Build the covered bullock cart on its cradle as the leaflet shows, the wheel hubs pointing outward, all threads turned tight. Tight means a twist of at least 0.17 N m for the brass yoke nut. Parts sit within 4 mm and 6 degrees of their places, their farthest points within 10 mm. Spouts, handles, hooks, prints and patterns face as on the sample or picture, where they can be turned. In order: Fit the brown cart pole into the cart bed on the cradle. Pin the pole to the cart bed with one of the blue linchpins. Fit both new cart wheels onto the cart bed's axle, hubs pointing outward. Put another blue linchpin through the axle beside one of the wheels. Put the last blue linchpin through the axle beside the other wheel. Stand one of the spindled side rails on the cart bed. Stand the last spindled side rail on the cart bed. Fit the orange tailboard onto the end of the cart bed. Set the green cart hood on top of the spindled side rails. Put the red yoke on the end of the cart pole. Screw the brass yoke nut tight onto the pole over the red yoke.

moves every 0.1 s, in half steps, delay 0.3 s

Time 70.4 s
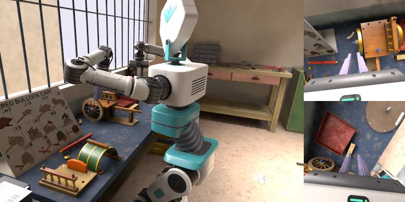C518 R477592615500600500600500492026e546540641 L424595534480598507534500594022e424542459

L498516377498500499504
L499516375
L499516375
L498516377
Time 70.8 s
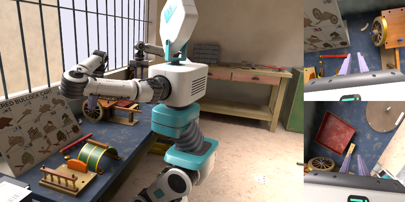C518 R477592615500600500600500492026e546540641 L424599507480598508534499594026e432548431

L498516377
L498516377498500499503
L498514377e612550445
L498514377e610544459
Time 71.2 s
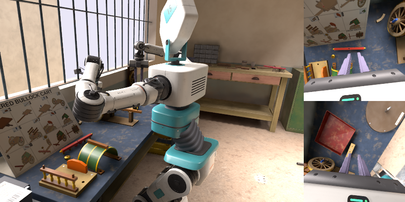C518 R477592615500600500600500492026e546540641 L423602480481598508534499594026e451558407

L497516378e613524467
L498516377e614494474
L496514376e599490485
L496514376497500501503e581500495
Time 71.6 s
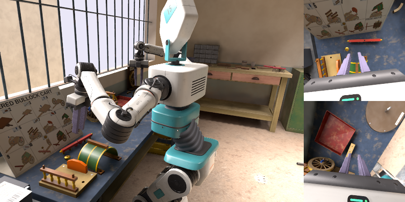C518 R477592615500600500600500492026e546540641 L423605453481598508534499594029e476569394

L497514378e561510501
L497514383e545508502
L498514392e531510503
L499510419
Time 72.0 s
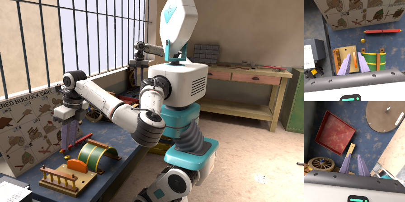C518 R477591615500600500600500492026e546540641 L423609426481598508534499594029e498568391

L500506452
L499504478
hold
hold
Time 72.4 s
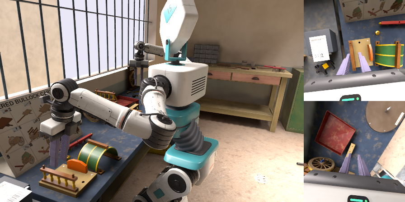C518 R477592615500600500600500492026e546540641 L423611405481598508534499594032e506570391

hold
hold
hold
L497498501
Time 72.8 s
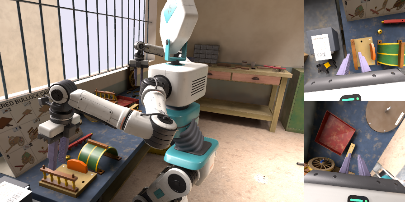C518 R477592615500600500600500492026e546540641 L423611404481598507534500594032e506570391

hold
hold
hold
L503516499500502500500
L503530497
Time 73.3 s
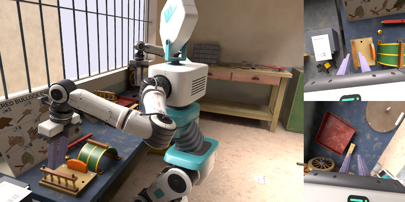C518 R477592615500600500600500492026e546540641 L422611404481598507534500594032e506570391

L503536497
L503532499
L500524500
L500514500
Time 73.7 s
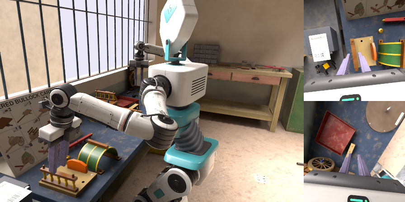C518 R477592615500600500600500492026e546540641 L423615404481598507535500594032e507571392

L500506500
hold
hold
L500500500500500500468
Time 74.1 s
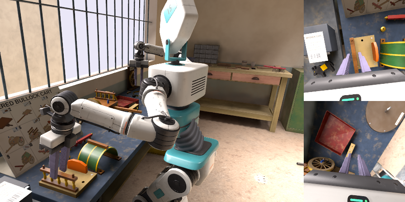C518 R477592615500600500600500492026e546540641 L423620403481598507535500594032e509571392

hold
hold
hold
hold
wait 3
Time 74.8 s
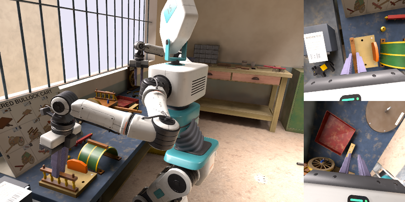C518 R477592615500600500600500492026e546540641 L423620403481598507535500594015e509571392

hold
hold
hold
L501500498
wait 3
L500492500e496506500
L500482500
L499466502
L501454507
L499446528
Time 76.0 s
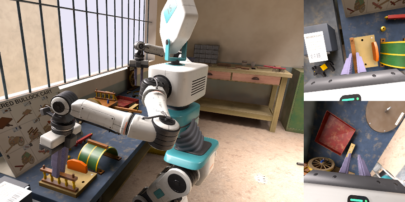C518 R477592615500600500600500492026e546540641 L423619403481598507535500594015e509572392

L498440554
L497440582e465462495
L495446601e463444495
Re498500499 L494456613e451452498
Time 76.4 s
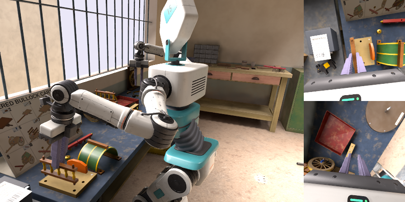C518 R477592615500600500600500492026e546540641 L423610406480598507535500594015e506569391

L494466618e433472503
L495472620e415486508
L495474620e401494515
L495474620
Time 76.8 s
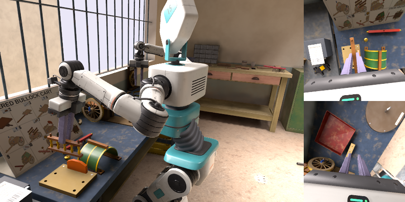C518 R477592615500600500600500492026e546540641 L422598426481598506535501594015e497560391

L494476622
L494478622
L494480622
L494480622502498501500
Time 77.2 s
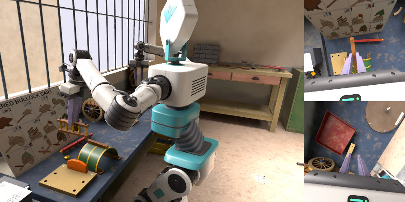C518 R477592615500600500600500492026e546540641 L421592453481598507535501594015e476557394

L492478621e386500609
L494478622e407480610
L496478623e430458604
L495478625e447446599
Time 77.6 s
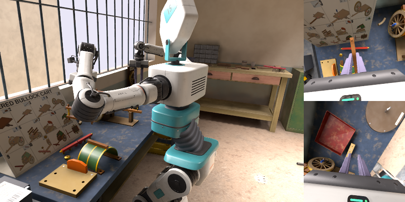C518 R477592615500600500600500492026e546540641 L419588479481598507534500594015e447558411

L494480622e465432594
L494480622e482420590
L494478622e491426594
L494478622e493446604
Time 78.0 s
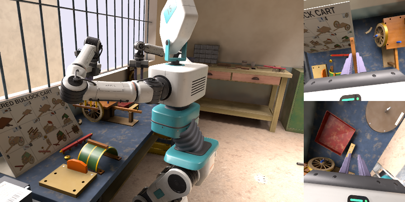C518 R477591615500600500600500492026e546540641 L418583506480598506534501594015e430551434

L494482622
L496488618
L495498609
L496522579
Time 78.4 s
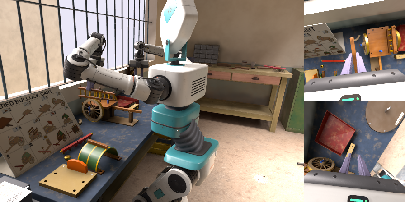C518 R477592615500600500600500492026e546540641 L417578532480598506533501594015e426535457

L496546544
L496560518
L500562504
L500550500501500498500
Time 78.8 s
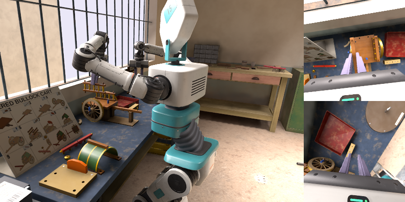C518 R477592615500600500600500492026e546540641 L416578554480598506533501594015e427533478

L501532498
L500514500
L500504500
hold
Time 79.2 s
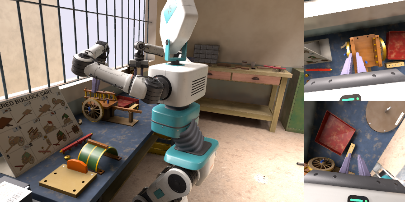C518 R477592615500600500600500492026e546540641 L415591557480598507534500594015e425538478

hold
L500502500
L500504500
L500506500
L501508498
L501512498
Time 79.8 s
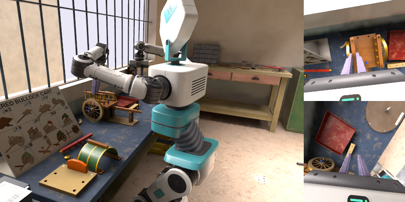C518 R477592615500600500600500492026e546540641 L415593556481598507534500594015e425540478

L500514500
L500518500
L500520500
L500518500
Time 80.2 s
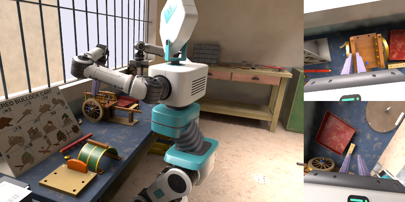C518 R477592615500600500600500492026e546540641 L415595556481598507534500594015e424540477

L500516500
hold
hold
hold
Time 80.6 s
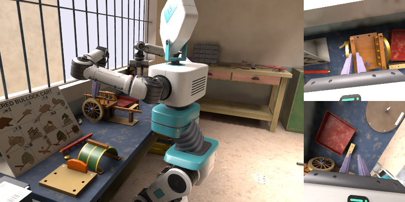C518 R477592615500600500600500492026e546540641 L415597556480598507534500594015e424542477

L501512498
L501514498
hold
hold
L500508500
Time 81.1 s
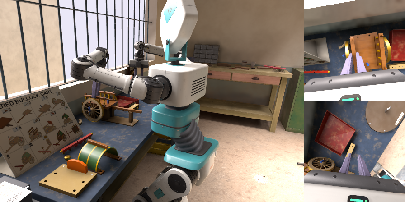C518 R477592615500600500600500492026e546540641 L415598556481598507534500594015e424542477

L500504500498500499510
L500502500500500500504
hold
hold
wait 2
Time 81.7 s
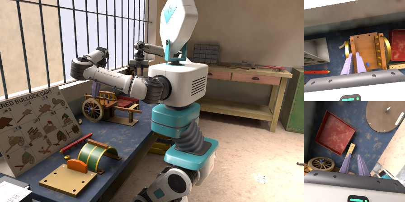C518 R477592615500600500600500492026e546540641 L415598556480598507534500594015e424542477

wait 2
L500488500
L502476496
L502464486
L504462467499500497500
L508478429498500495500
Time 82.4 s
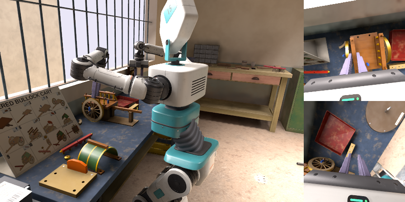C518 R477592615500600500600500492026e546540641 L415597556481598507534500594019e424542477

L512500394498500495500
L514516375498500495500e504514382
L515522373496500494500
L515524373496500494500
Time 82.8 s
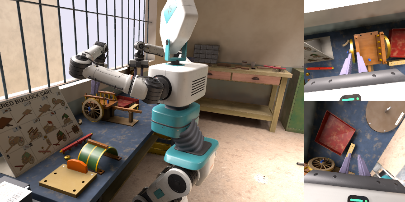C518 R477592615500600500600500492026e546540641 L416591548482598507534500594019e424540470

L515526373496500494500
L516526371496500494500
L515526373496500494500
L515526373497500492500
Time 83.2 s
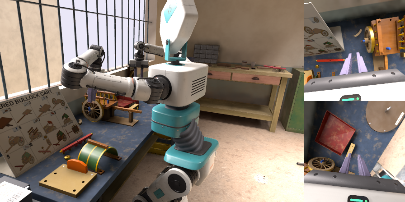C518 R477592615500600500600500492026e546540641 L419595521485599506534499594019e427544444

L516526371495500491500
L515526373
L515526373496500494500
L515526373496500494500e604542433
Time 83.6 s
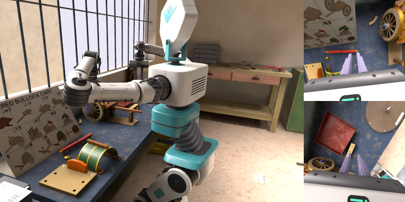C518 R477592615500600500600500492026e546540641 L423600494490599505534499594019e440553419

L515526373496500494503e605542446
L514528375496500494500e611528453
L514528375496500494507e613494463
L512530379495500496500e611462471
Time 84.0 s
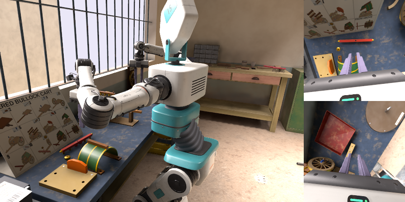C518 R477592615500600500600500492026e546540641 L426606466494600503534499594019e462563400

L510528389495500496500e594456485
L509520416e562476493
L506514448
L502508475498500499500
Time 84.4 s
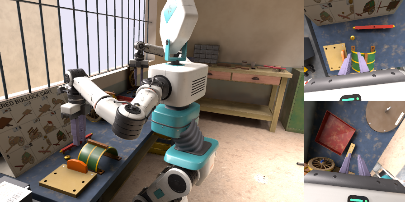C518 R477592615500600500600500492026e546540641 L429612439499600502534499594026e487563391

hold
hold
hold
L501516498
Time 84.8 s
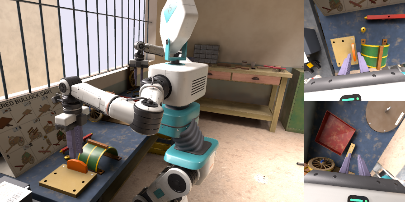C518 R477592615500600500600500492026e546540641 L431615426500600500534500594026e496560391

L501530498
L501532498
L500528500
L502524501
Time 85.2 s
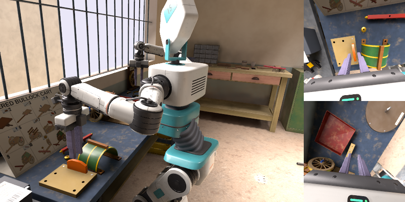C518 R477592615500600500600500492026e546540641 L431617426500600500534500594026e496559391

L500520500
L500514500
L500508500
L500504500
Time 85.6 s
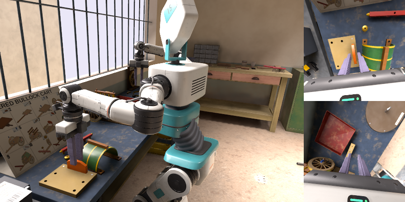C518 R477592615500600500600500492026e546540641 L431623426500600500534500594026e497559391

hold
hold
L500500500499500502474
hold
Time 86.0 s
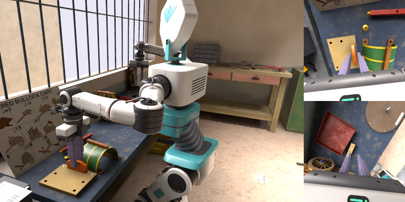C518 R477592615500600500600500492026e546540641 L431625425500600500534500594026e497559391

hold
hold
hold
hold
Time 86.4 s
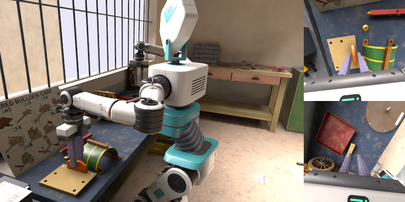C518 R477592615500600500600500492026e546540641 L431625425500600499534501594020e498559391

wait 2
L500492500
L500482500
L500468500e497502501
L501454503e491508500
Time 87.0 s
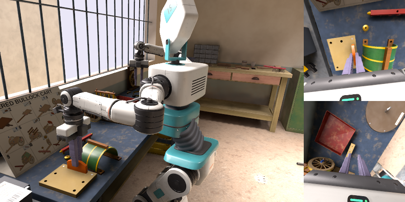C518 R477592615500600500600500492026e546540641 L431625425500600499534501594010e498559391

Re498498499 L507448518e487504501
Re500498500 L511446540501502498500e478486501
L505442563501512498500
L494434583500520500500
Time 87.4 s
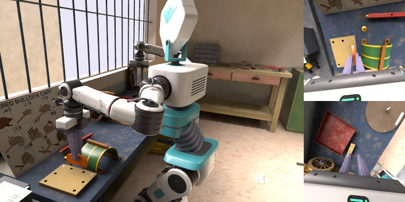C518 R477591615500600500600500492026e546540641 L431617426499600500534501594010e497560391

L485434592500526500500
L480438598501530498500
L476452608501532498500
L475468616501536498500
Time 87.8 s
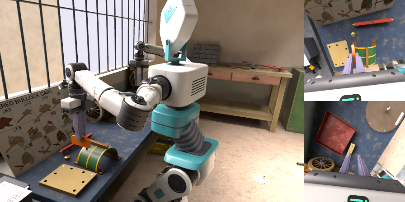C518 R477592615500600500600500492026e546540641 L431604441499600499543501590010e487558391

L473478619500538500500
Re500500500 L472478621502538501500e386496589
L472478621502536501500e403480595
L473476619502536501500
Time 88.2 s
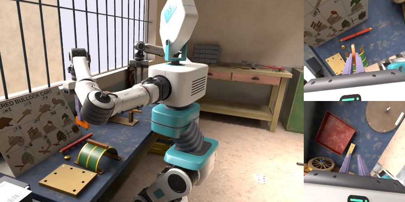C518 R477592615500600500600500492026e546540641 L426594465500600499565500576010e459558401

L475480620502538501500e431468601
L473480619502538501500e448452597
L473478619502538501500e464434596
L473478619502538501500e477426595
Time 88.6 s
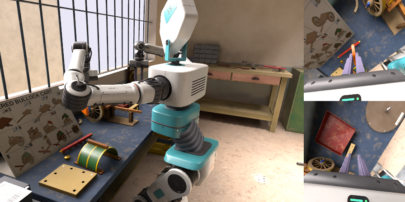C518 R477592615500600500600500492026e546540641 L420589491501600499583500555010e436555422

L473478619502538501500e485438598
L473478619504538502500e491446608
L472478621504538502500e498458613
L472478621502536501500e504472620
